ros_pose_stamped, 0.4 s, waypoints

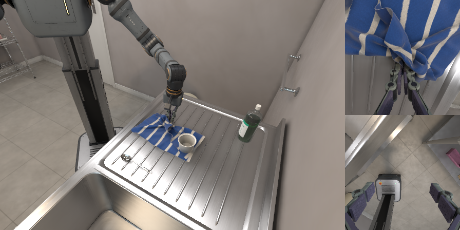R 642 -216 200, 0 0 -100, 0 -100 0, 106. L 463 419 20, 2 -6 -100, -51 -86 4, 2. Camera 1059 226 601, -71 24 -67, 28 96 5
right_pose: {position: {x: 0.6415, y: -0.2159, z: 0.2003}, orientation: {x: 1.000, y: 0.000, z: -0.001, w: 0.001}}
right_gripper: {position: 0.1059}
left_pose: {position: {x: 0.4631, y: 0.4190, z: 0.0202}, orientation: {x: 0.964, y: -0.263, z: 0.020, w: 0.026}}
left_gripper: {position: 0.0024}

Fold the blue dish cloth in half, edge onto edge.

right_pose: {position: {x: 0.6414, y: -0.2155, z: 0.2007}, orientation: {x: 1.000, y: 0.000, z: 0.000, w: 0.000}}
left_pose: {position: {x: 0.4564, y: 0.4100, z: 0.0536}, orientation: {x: 0.982, y: -0.185, z: 0.041, w: 0.015}}
left_gripper: {position: 0.0000}
